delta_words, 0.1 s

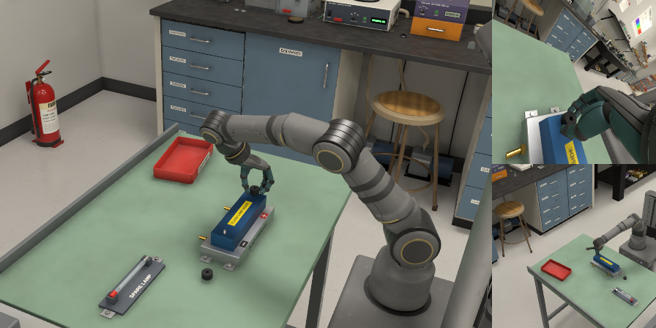R 60 756 1181, 0 100 0, 97 0 25, 23, tips 12 22 105, 18 58 105, 3 57 105. Base. Camera 842, 3 50 86, 100 -5 0

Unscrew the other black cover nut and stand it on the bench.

R right 1 cw 4 close 4t500499500i500494500m500494500 B500500500
